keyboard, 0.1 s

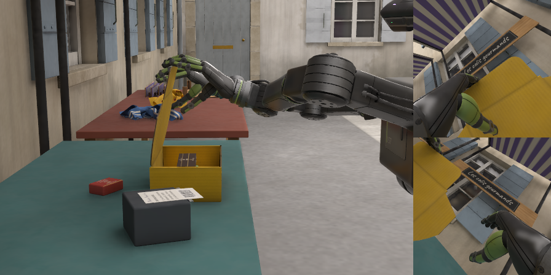R -114 175 1676, -86 46 -21, -39 -87 -31, 77, tips 15 5 126, 21 97 127, 4 96 126, -13 99 122, -27 98 106. L -74 130 1380, -94 33 2, 33 94 -1, 96, tips 15 12 123, 21 -111 122, 4 -106 126, -13 -107 121, -29 -104 102. Base. Camera 390, 0 18 98, 100 1 0

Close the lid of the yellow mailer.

R> z9 thumb 0 -7 -1 index 0 1 -1 middle 0 2 0 L> d7 f11 j3 x3 index -1 2 0
